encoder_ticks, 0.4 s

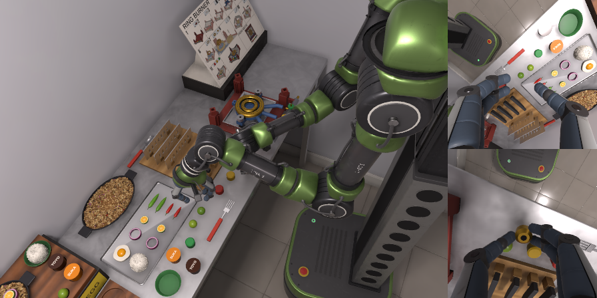R joints -44 12 77 -37 -106 -67, 430 30 897, 1 0 -100, -29 96 0, 20, tips 0 -19 145, 12 18 146, -12 19 147. L joints 4 1 119 -19 -85 -155, 502 285 1073, 0 0 -100, 84 55 0, 39, tips 0 28 145, 12 -28 146, -12 -27 147. Torso joints 786. Base. Camera 180 736 2011, 25 -54 -80, -95 -31 -9
1544,2182,2919,1633,847,1289,20,0,-19,145,12,18,146,-12,19,147,2091,2065,3406,1837,1085,286,39,0,28,145,12,-28,146,-12,-27,147,786,0,0,2048

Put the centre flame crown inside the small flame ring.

1700,2067,3164,1585,931,971,5,0,-8,142,12,10,144,-12,10,144,2091,2065,3406,1837,1085,286,39,0,28,145,12,-27,147,-12,-28,147,786,0,0,2048
